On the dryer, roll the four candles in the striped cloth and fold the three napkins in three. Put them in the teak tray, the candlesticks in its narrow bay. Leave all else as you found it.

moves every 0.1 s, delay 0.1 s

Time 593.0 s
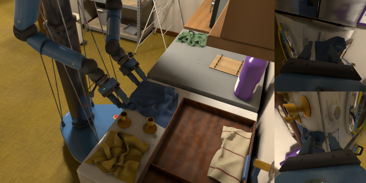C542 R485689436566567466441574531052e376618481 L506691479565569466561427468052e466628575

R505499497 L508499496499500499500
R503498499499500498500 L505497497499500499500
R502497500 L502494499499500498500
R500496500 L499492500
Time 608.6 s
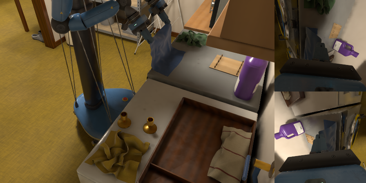C542 R518648508559574469434567534002e407625512 L544648560560574469566433466002e461623639

hold
hold
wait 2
R501500501
hold
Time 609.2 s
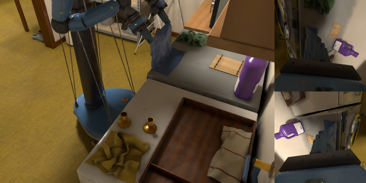C542 R518648508559574469434567534002e407625512 L544648560560574469566433466002e461623639

hold
L500500500
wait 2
R501499499 L503499498
R504498497 L506499497
R507498496 L509499496
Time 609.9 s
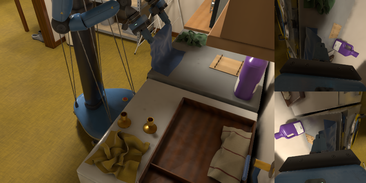C542 R518648508560574469434567534002e407626512 L545648559560574469566433466002e461623638

R509499495 L512499494
R510499495 L513499493
R511500495 L513499493
R510502495 L512501494
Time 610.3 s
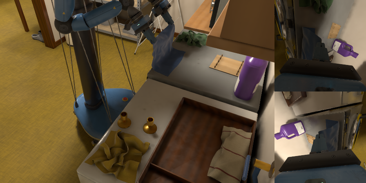C542 R522648506559574469434567534002e411626514 L550648557560574469566433466002e464625633

R510504495 L511504494
R509507495 L510507495
R510510495 L509510495
R510512495 L509512495
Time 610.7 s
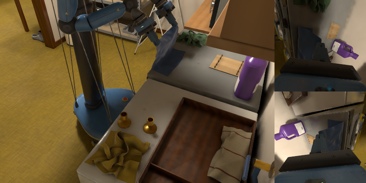C542 R526650504559574469434567534002e414627515 L555650554560574469566433466002e467626628

R509513495 L509513495
R509513495 L509514496
R510513495 L509513496
R510512495 L509512495
